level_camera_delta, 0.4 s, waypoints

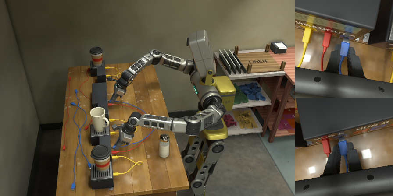R -224 1269 1607, -50 87 -7, -12 0 99, 15. L -164 1269 1204, -49 87 -8, -16 0 99, 15. Base. Camera 2411, 0 61 79, 100 0 0

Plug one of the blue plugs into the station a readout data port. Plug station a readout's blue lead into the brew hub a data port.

R492500498500500500485 L491499499500500501485
